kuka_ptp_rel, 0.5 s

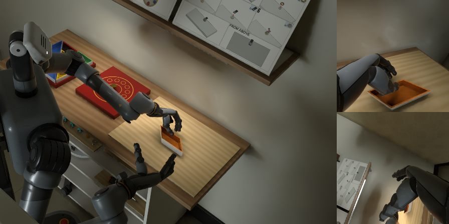R joints -30 18 54 140 -77 62 -113, 354 -317 406, 53 84 13, 82 -48 -31, 96, tips 17 -13 122, 29 106 123, 6 107 125, -18 107 121. L joints 47 41 -71 98 12 -54 121, 641 16 65, 22 -51 -83, -91 -41 1, 20, tips 17 -28 123, 25 -65 124, 6 -65 124, -13 -40 66. Torso joints 660. Base. Camera -78 -1035 1399, 39 61 -69, 89 -44 12

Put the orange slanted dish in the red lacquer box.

R: PTP_REL {A1 -0.01, A2 -0.04, A3 0.01, A4 -0.01, A5 0.03, A6 0.02, A7 -0.05}
L: PTP_REL {A1 -1.51, A2 -2.09, A3 -1.30, A4 -4.10, A5 -3.06, A6 2.82, A7 1.50}
L: GRIP(20.6)
